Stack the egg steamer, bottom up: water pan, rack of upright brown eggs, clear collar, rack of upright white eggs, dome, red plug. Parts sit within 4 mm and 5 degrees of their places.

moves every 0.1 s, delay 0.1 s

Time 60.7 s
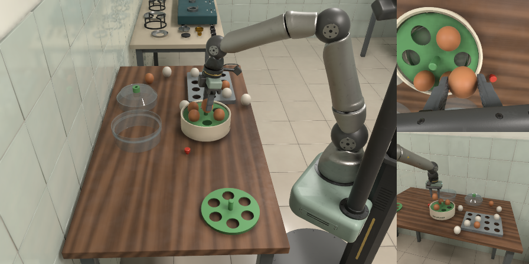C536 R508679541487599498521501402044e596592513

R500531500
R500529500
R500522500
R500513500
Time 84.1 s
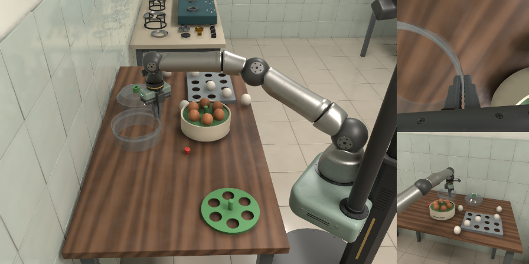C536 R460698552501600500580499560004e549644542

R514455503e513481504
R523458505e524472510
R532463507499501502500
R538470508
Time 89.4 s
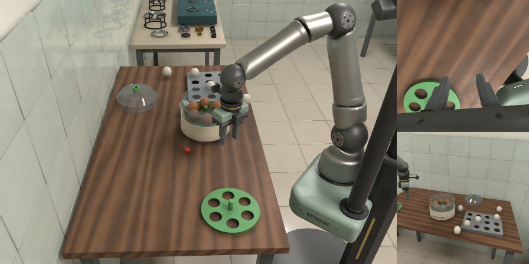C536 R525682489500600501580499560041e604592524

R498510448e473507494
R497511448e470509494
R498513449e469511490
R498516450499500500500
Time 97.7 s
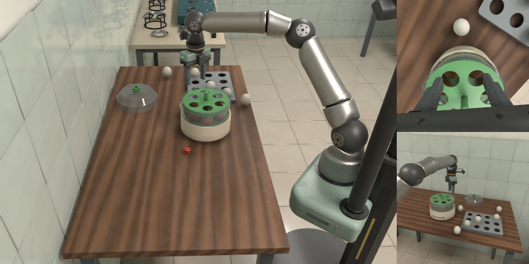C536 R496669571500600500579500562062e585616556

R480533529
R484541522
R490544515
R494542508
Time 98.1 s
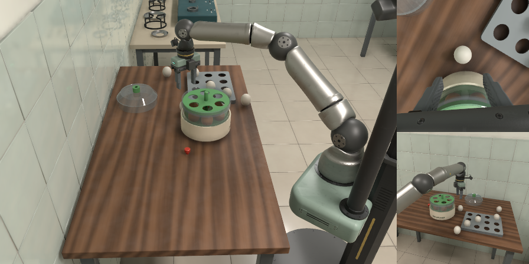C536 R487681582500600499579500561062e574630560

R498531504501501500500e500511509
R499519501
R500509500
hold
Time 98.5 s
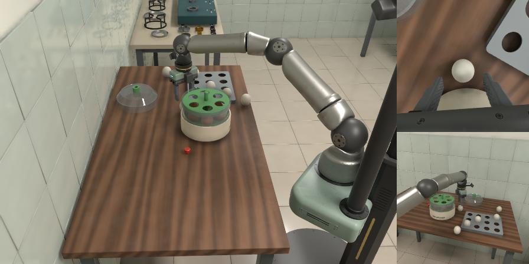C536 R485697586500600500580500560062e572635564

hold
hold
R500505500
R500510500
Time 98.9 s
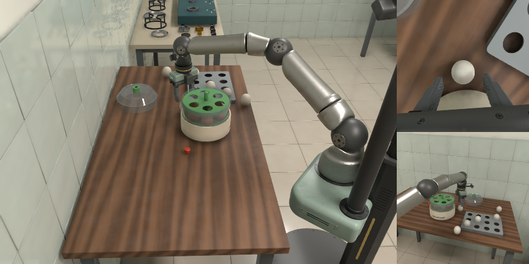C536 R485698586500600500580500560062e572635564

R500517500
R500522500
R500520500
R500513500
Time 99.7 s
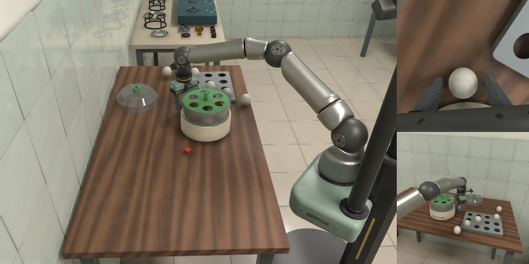C536 R485709586500600500580500560059e572638566

hold
hold
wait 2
R500493500
R500484500
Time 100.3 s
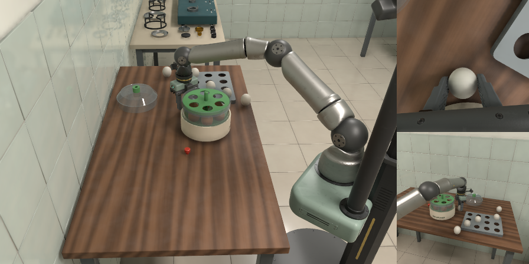C536 R485709586499600500580500560043e573638566

R500471499
R501461499
R503453498e502487492
R505451496e503487492
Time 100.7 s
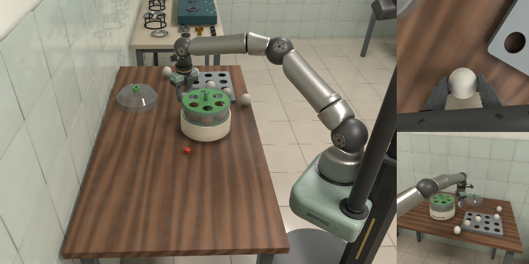C536 R485697585499600500580500560043e573633563

R509451493e506483491
R513453488
R520458484
R526464479
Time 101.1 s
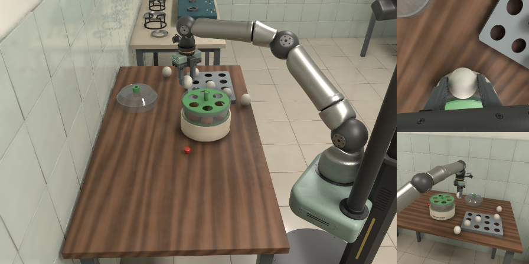C536 R489675582499600500580500560043e576625559

R530475475
R530486474499500499500e534473491
R524494480e526482494
R515498488
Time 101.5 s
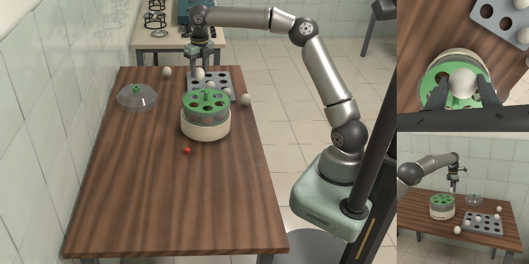C536 R502664572500600500580500560043e591612555

R506500494
R502500498
hold
hold
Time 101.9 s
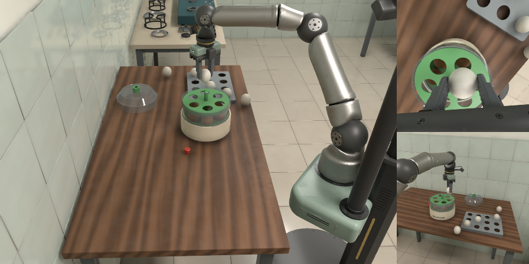C536 R506663569500600500580500560043e595609554

R499513500
R500526500
R500530500
R500527500
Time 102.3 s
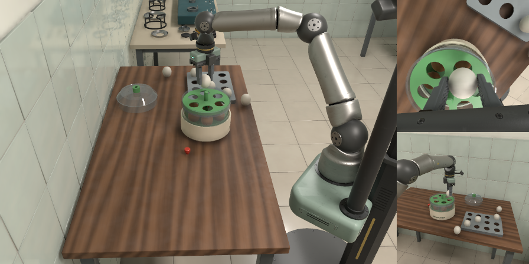C536 R506669569500600500580500560043e595609555

R500521500e501505507
R500513500
R500507500
R499503500500500500507
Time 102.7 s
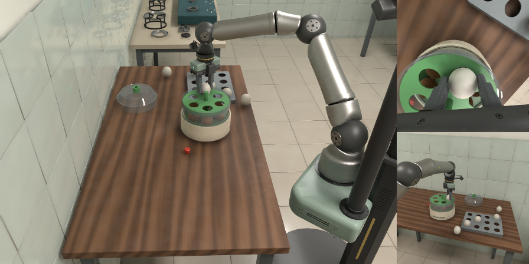C536 R506678569500600500580500560043e595611557

hold
hold
hold
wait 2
R501493500
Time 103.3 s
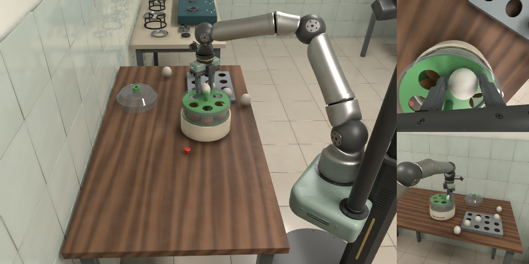C536 R506679569500600500580500560050e595612557

R501485500
R500476502
R500471506500500500512
R503480519
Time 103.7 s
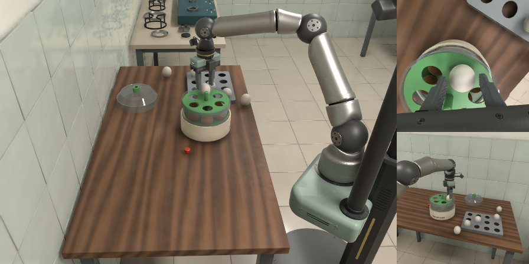C536 R506675569500600500580500560050e595610556

R506494533e501508511
R507507543e501514518
R507515545e500517519
R507520546e498519518
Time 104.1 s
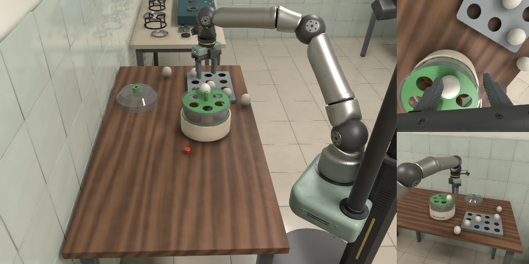C536 R508669582500600499580500560062e595613559

R507522545e498520518
R507523545e497521518
R507524544e496522517
R507526543e495524517
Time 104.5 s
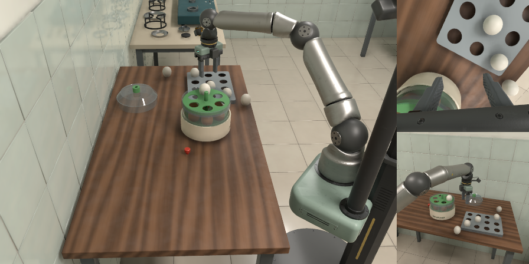C536 R510678603500600499580500560062e593622568

R506527542e493526515
R506528538e493525514
R505527532e494524512
R503521521
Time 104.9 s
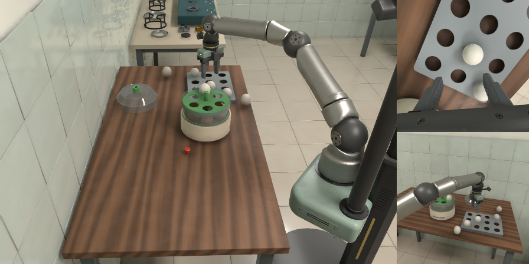C536 R512689619500600499580500560062e590634575

R501516510
R500507503
R500502501
hold
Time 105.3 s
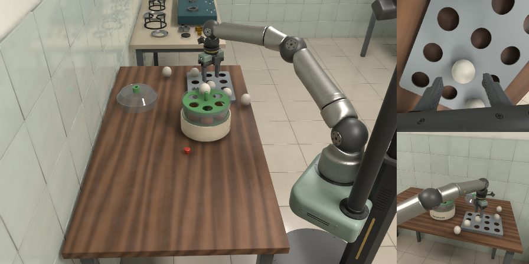C536 R513697627500600500580500560062e589639577

hold
R500505500
R500511500
R500518500
R500522500
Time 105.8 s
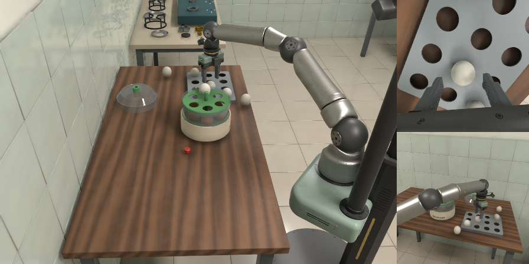C536 R513700627500600500580500560062e589640578

R501519500
R501513500
R500506500
hold
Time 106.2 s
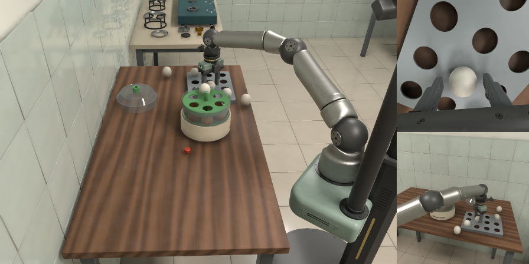C536 R514707627500600500580500560062e590641579

hold
R500500500500500500480
hold
hold
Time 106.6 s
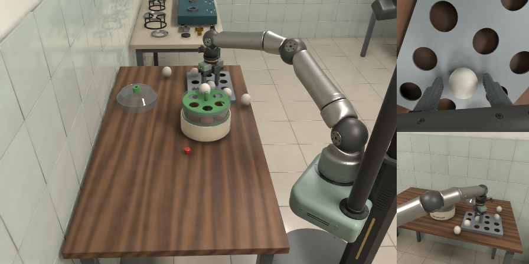C536 R513708627500600500580500560053e590642579

R500500500500500500497
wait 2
R500492500500500500496
R500483499500500500508
R499471495500499500500
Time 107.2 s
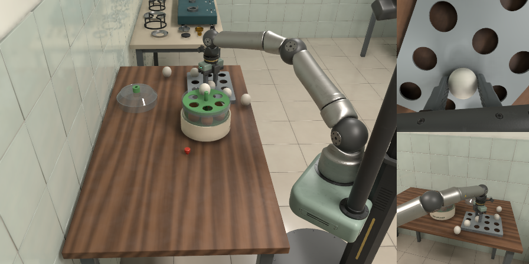C536 R513707627500600500580500560043e589641579

R497462490500497500500e500487492
R493459479500491500500
R489463468500486500500
R487467459500484500500
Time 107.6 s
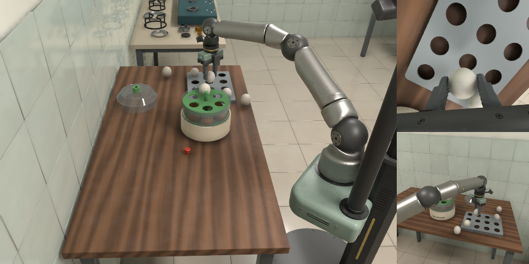C536 R512692622500600500576500566043e590635575

R487471457500484500500
R486474457500485500500e500483487
R487477459500485500500
R490483468499488500500
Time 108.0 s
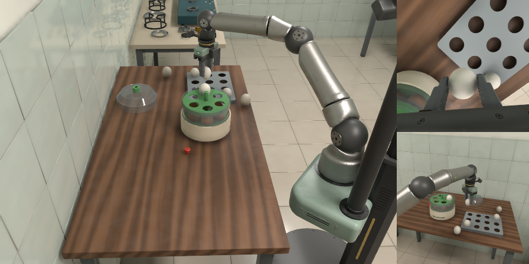C536 R507678603500600500558500582043e590625569

R492486474499491500500
R491486472500490500500
R488482464500488500500
R486481458500486500500e493492488
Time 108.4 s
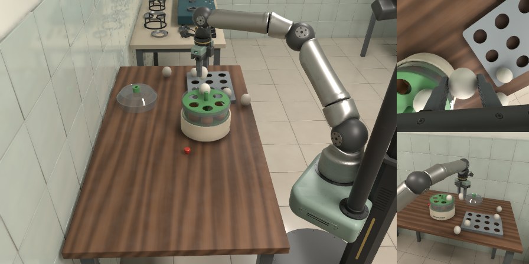C536 R503671590500600500542500591043e589621564

R486481456500485500500e492493488
R486483455500485500500e490493487
R486488457499487500500
R490497470499492500500
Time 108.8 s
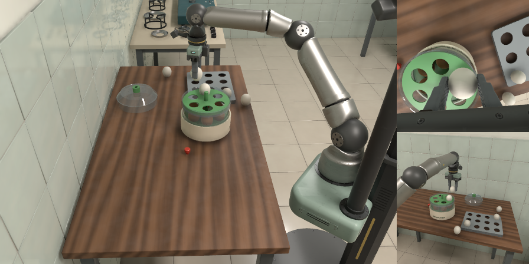C536 R498664573500600500524500597043e586617558

R495503483500497500500
R498504493
hold
hold
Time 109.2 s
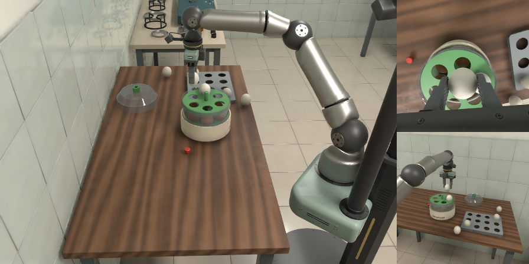C536 R494663561500600500514500599043e584616555

hold
R500514500
R500527500
R500531501
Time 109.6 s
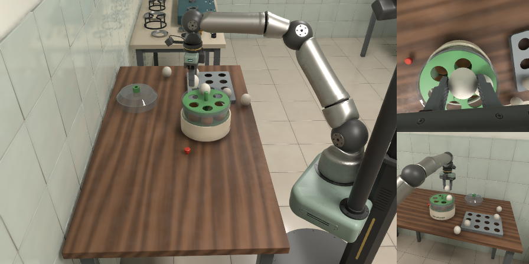C536 R494667561500600500514500599043e584616556

R501528500e502507509
R501521500
R500514500
R499507500
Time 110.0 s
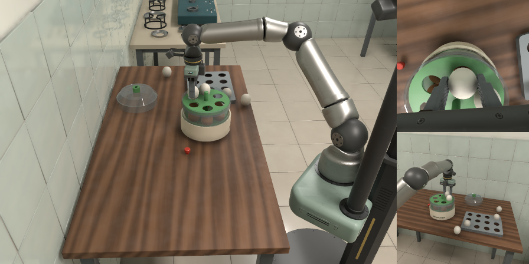C536 R495678561500600500514500599043e585619559

R500503500500500500510
R500501500500500500508
hold
hold
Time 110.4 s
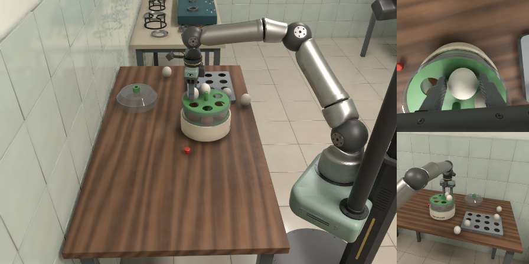C536 R494679561500600500514500599051e585619560

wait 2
R500492500
R501483501
R502473503
R506468508500500500511
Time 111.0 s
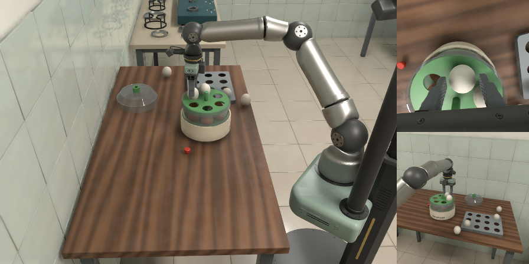C536 R495676561500600500514500599051e585618559

R516476520e513495503
R527489534e523497511
R532501542e527498514
R533507542e527499514
